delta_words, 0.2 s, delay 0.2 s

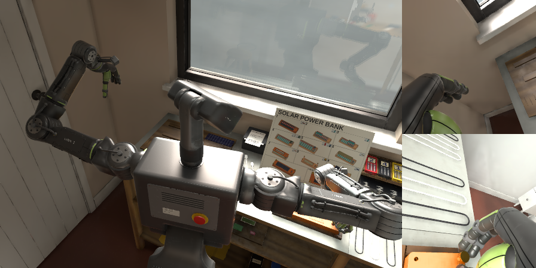R 551 955 667, 2 100 -2, 59 -3 -80, 17, tips 15 31 124, 24 64 126, 6 61 125, -10 43 56, -22 42 51. L -354 612 1073, 0 100 0, -24 0 -97, 96, tips 15 12 123, 21 -106 124, 4 -106 125, -13 -107 122, -28 -104 102. Base. Camera 1006, 2 62 79, 100 -3 0

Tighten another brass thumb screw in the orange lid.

R left 1 down 1 near 3 ccw 51 open 4t500497500i500501499m500504500r500498507l501497507 L near 1 tipaway 0 B500500500
